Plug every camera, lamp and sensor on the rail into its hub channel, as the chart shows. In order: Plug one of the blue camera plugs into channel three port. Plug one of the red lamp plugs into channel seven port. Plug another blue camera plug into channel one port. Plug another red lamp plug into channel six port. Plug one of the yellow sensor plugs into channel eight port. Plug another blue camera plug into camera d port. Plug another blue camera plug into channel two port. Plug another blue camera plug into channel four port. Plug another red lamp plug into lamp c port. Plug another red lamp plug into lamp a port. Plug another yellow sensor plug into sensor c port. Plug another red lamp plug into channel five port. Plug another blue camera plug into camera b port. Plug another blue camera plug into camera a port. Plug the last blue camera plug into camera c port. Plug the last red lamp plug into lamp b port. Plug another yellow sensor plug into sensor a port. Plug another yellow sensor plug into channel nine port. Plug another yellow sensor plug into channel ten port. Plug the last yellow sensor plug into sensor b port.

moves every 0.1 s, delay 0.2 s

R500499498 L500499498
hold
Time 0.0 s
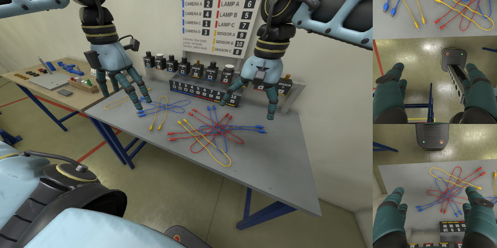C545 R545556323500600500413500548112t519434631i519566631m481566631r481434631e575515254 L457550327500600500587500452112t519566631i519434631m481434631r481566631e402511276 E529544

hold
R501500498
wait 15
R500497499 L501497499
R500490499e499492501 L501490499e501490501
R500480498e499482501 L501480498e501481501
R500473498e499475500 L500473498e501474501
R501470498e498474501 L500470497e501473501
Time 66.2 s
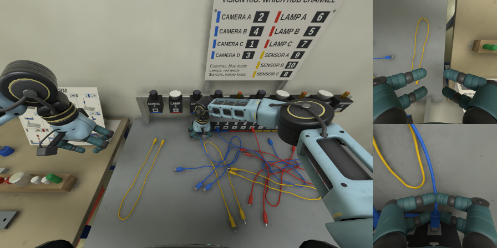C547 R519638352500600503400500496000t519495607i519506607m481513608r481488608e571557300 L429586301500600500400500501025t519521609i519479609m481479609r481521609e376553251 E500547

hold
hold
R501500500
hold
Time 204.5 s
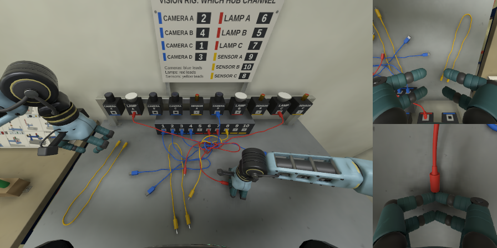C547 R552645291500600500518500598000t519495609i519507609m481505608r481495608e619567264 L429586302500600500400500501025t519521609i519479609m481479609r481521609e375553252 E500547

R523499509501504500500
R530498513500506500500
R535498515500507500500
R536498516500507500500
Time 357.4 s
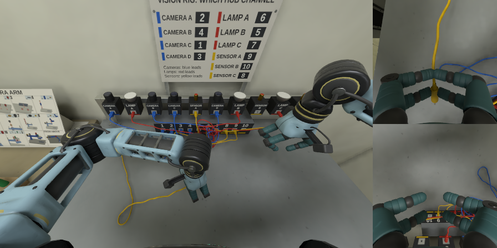C547 R572586303499600500400499501025t519479609i519521609m481521609r481480609e625553251 L506620285500600500458500591000t519504607i519494608m481488608r481511607e431575297 E500547

B500498500
B500497500
B501495500
B501494500
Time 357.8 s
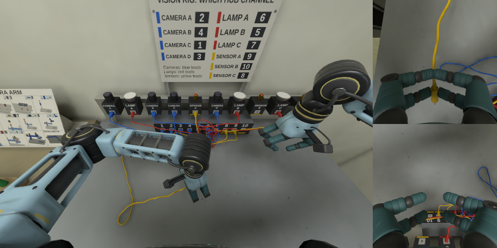C547 R572586303499600500400499501025t519479609i519521609m481521609r481480609e625553251 L506620285500600500458500591000t519504607i519494608m481488608r481511607e431575297 E500547

B500493500
B500492500
B501491500
B501490500
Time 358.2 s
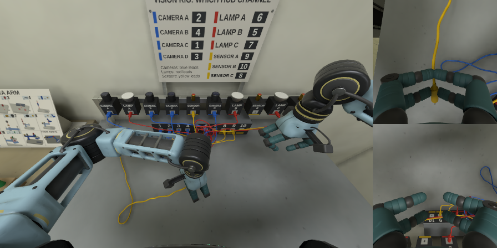C547 R572586303499600500400499501025t519479609i519521609m481521609r481480609e625553251 L506620285500600500458500591000t519504607i519494608m481488608r481511607e431575297 E500547

L499500500 B501490501
B501490501
B501490500
B500490500
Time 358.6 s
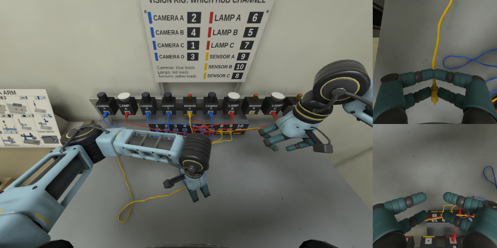C547 R572587303499600500400499501025t519479609i519521609m481521609r481480609e625553251 L506620285500600500458500591000t519504607i519494608m481488608r481511607e431575297 E500547

B500491500
B501492500
B501492500
B501493500
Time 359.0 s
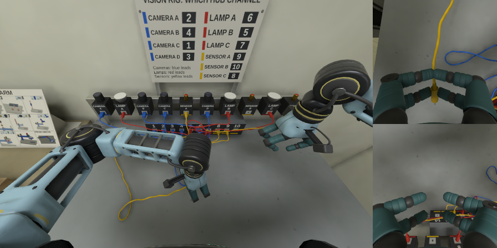C547 R572586303499600500400499501025t519479609i519521609m481521609r481480609e625553251 L506620285500600500458500591000t519504607i519494608m481488608r481511607e431575298 E500547

B500495500
B500497500
hold
B500499500
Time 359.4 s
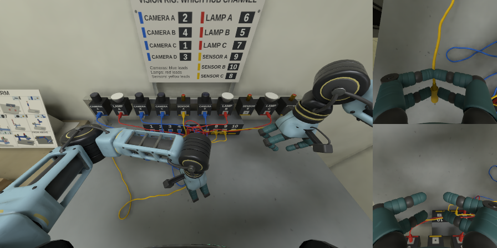C547 R572587303499600500400499501025t519479609i519521609m481521609r481480609e624553251 L506620285500600500458500591000t519504606i519494608m481488608r481511607e431575297 E500547

B500499500
B500497500
B501496500
B501495500
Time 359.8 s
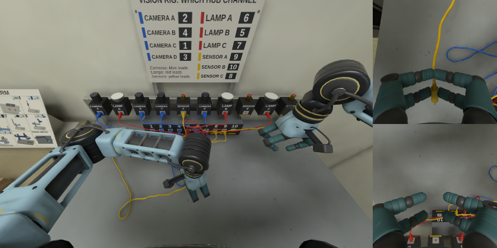C547 R572586303499600500400499501025t519479609i519521609m481521609r481480609e625553251 L506620285500600500458500591000t519504606i519494608m481488608r481511607e431575297 E500547

B500494500
B500492500
B501491500
B501491500
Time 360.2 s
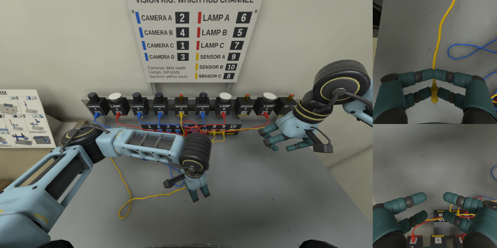C547 R572586303499600500400499501025t519479609i519521609m481521609r481480609e625553251 L506620285500600500458500591000t519504606i519494608m481488608r481511607e431575297 E500547

B501490500
B501490500
B501490500
B500490500
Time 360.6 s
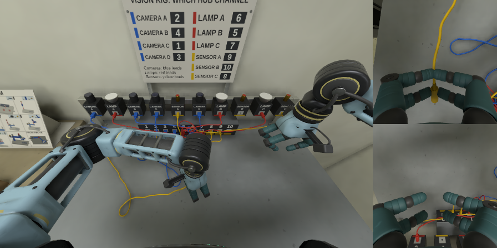C547 R572586303499600500400499501025t519479609i519521609m481521609r481480609e625553251 L506620285500600500458500591000t519504606i519494608m481488608r481511607e431575297 E500547

B500490501
B501491501
B501492500
B501493500
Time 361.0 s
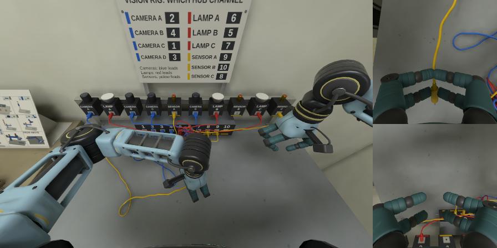C547 R572586303499600500400499501025t519479609i519521609m481521609r481480609e625553251 L506620285500600500458500591000t519504606i519494608m481488608r481511607e431575298 E500547

B500494500
B500496500
B500497500
hold
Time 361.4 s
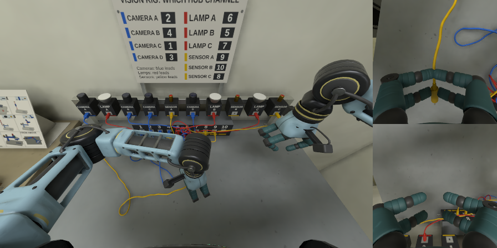C547 R572587303499600500400499501025t519479609i519521609m481521609r481480609e624553251 L506620285500600500458500591000t519504606i519494608m481488608r481511607e431575297 E500547

hold
B500499500
B501497500
B501495500
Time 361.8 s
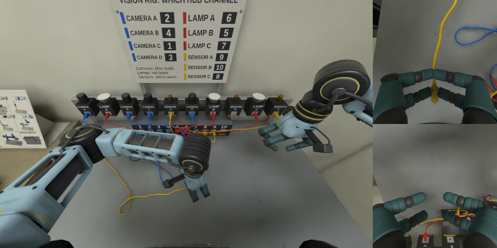C547 R572586303499600500400499501025t519479609i519521609m481521609r481480609e625553251 L506620285500600500458500591000t519504606i519494608m481488608r481511607e431575297 E500547

B500494500
B500493500
B501492500
B501491500
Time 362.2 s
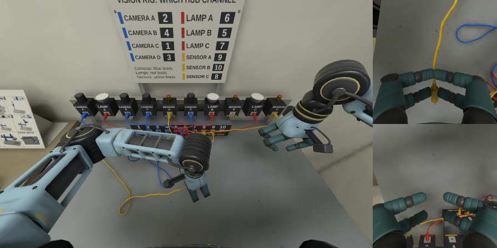C547 R572587303499600500400499501025t519479609i519521609m481521609r481480609e625553251 L506620285500600500458500591000t519504606i519494608m481488608r481511607e431575297 E500547

B501491500
B501490500
B501490500
B500490500
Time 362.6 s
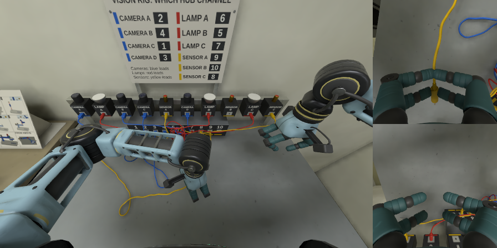C547 R572586303499600500400499501025t519479609i519521609m481521609r481480609e625553251 L506620285500600500458500591000t519504606i519494608m481488608r481511607e431575297 E500547

B500490500
B501491500
B501492500
B501492500
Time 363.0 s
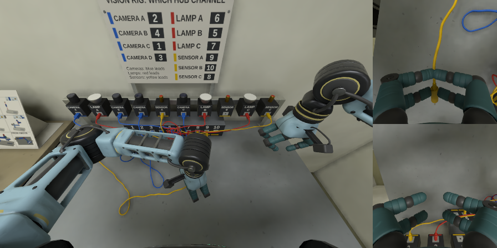C547 R572586303499600500400499501025t519479609i519521609m481521609r481480609e625553251 L506620285500600500458500591000t519504606i519494608m481488608r481511607e431575298 E500547

B501493501
B500495500
B500496500
hold
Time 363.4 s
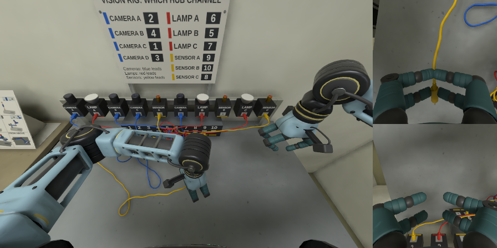C547 R572587303499600500400499501025t519479609i519521609m481521609r481480609e624553251 L506620285500600500458500591000t519504606i519494608m481488608r481511607e431575297 E500547

B500499500
B500499500
B500498500
B500497500
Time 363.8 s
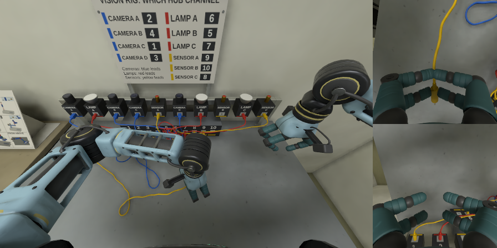C547 R572586303499600500400499501025t519479609i519521609m481521609r481480609e625553251 L506620285500600500458500591000t519504606i519494608m481488608r481511607e431575297 E500547

B500496500
B501494500
B501493500
B501492500
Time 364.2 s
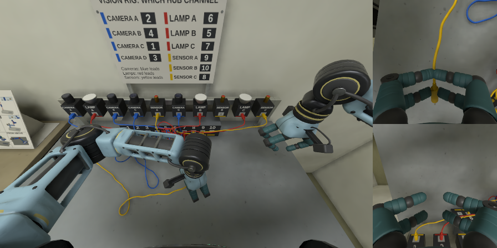C547 R572586303499600500400499501025t519479609i519521609m481521609r481480609e625553251 L506620285500600500458500591000t519504606i519494608m481488608r481511607e431575298 E500547

B500492500
B500491500
B501490500
B501490500
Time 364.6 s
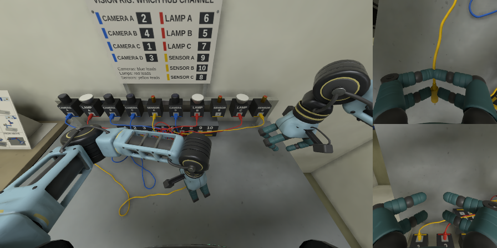C547 R572586303499600500400499501025t519479609i519521609m481521609r481480609e625553251 L506620285500600500458500591000t519504606i519494608m481488608r481511607e431575297 E500547

B501490500
B501490501
B501490501
B501490500
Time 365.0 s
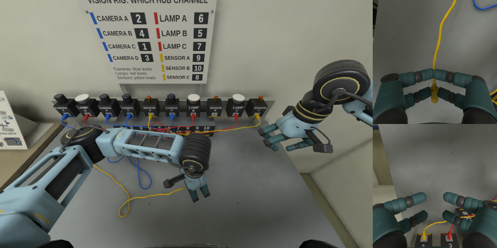C547 R572586303499600500400499501025t519479609i519521609m481521609r481480609e625553251 L506620285500600500458500591000t519504606i519494608m481488608r481511607e431575297 E500547

B501491500
B500492500
B500492500
B501493500
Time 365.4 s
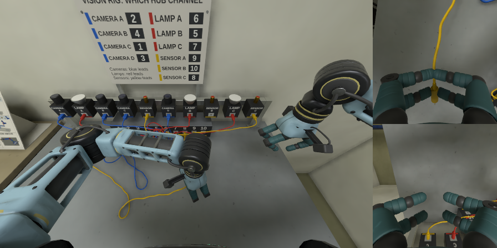C547 R572587303499600500400499501025t519479609i519521609m481521609r481480609e625553251 L506620285500600500458500591000t519504606i519494608m481488608r481511607e431575297 E500547

B501494500
B500495500
B500497500
B500498500
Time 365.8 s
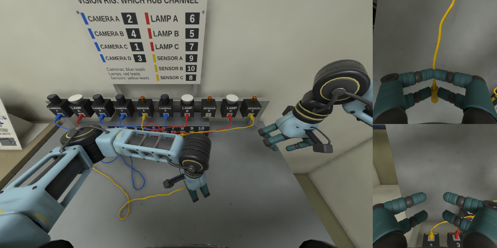C547 R572587303499600500400499501025t519479609i519521609m481521609r481480609e625553251 L506620285500600500458500591000t519504606i519494608m481488608r481511607e431575297 E500547

hold
hold
B500498500
B500497500
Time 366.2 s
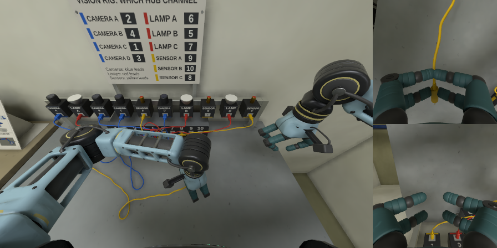C547 R572586303499600500400499501025t519479609i519521609m481521609r481480609e625553251 L506620285500600500458500591000t519504606i519494608m481488608r481511607e431575297 E500547

B501495500
B501494500
B501493500
B500492500
